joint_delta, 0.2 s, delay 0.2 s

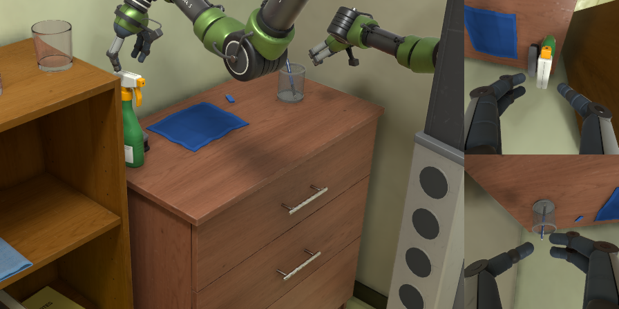R joints -1 -5 95 -53 -61 -58, 582 -297 175, 68 -6 -73, 3 100 -5, 21, tips 0 -20 129, 12 19 131, -12 19 131. L joints 2 25 87 -37 -103 -84, 652 295 290, 27 -4 -96, -22 97 -10, 50, tips 0 34 146, 12 -33 147, -12 -33 147. Torso joints 816. Camera -761 1136 994, 66 -55 -51, -63 -78 3

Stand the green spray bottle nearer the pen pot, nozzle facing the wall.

R500500500500500500499t500501500i500500500m500500500 L499509478499512486501t500500500i500500500m500500500
